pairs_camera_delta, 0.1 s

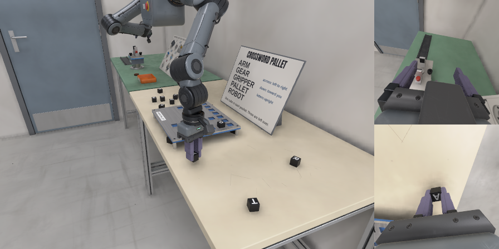R 22 100 799, 2 90 44, -76 30 -57, 24. L -358 -712 1922, -32 0 95, 94 -17 31, 94. Base. Camera 1324, -2 -89 -45

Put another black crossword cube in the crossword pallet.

R: position x=+9 y=-44 z=+15 rotation rx=+0.5 ry=+11.5 rz=+5.7 grip=-9 | L: position x=+0 y=+0 z=+0 | base forward=+0 left=+0 turn_left=+0.0
